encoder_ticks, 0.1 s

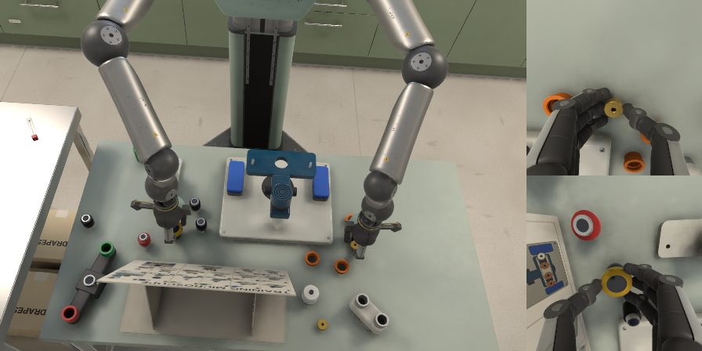R joints 85 20 -124 64 -56 11 -42, 616 -208 53, 0 0 -100, -100 -1 0, 39, tips 0 -26 144, 23 22 145, 0 32 147, -23 21 145. L joints 81 28 -124 57 -53 12 -54, 616 307 18, 0 -1 -100, 100 0 0, 23, tips 0 20 144, 23 -15 146, 0 -20 147, -23 -16 146. Torso joints 783. Base. Camera 1149 10 1182, -54 2 -84, -4 100 5
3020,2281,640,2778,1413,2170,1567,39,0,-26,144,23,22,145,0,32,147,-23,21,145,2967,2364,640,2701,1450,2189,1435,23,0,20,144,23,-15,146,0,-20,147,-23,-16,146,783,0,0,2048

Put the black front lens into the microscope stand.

3067,2303,662,2843,1373,2169,1591,25,0,-6,138,23,15,144,0,12,142,-23,15,143,2967,2365,640,2702,1451,2189,1435,8,0,17,143,23,-15,146,0,-14,145,-23,-16,146,783,0,0,2048
